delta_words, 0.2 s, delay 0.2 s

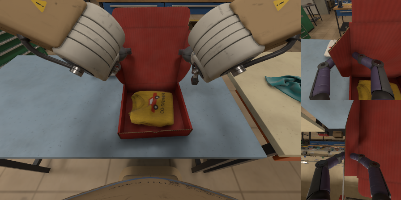R 155 234 415, 11 42 90, -99 0 12, 7, tips 0 -19 144, 0 5 141. L -126 232 419, -8 42 90, 100 0 9, 14, tips 0 12 143, 0 -19 145. Base. Head 0 52. Camera 484, 0 79 61, 100 0 0

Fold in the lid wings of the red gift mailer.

R left 5 up 1 near 1 tipaway 0 close 7t500512497i500492499 L right 5 near 1 tipaway 0 close 14t500495499i500517495
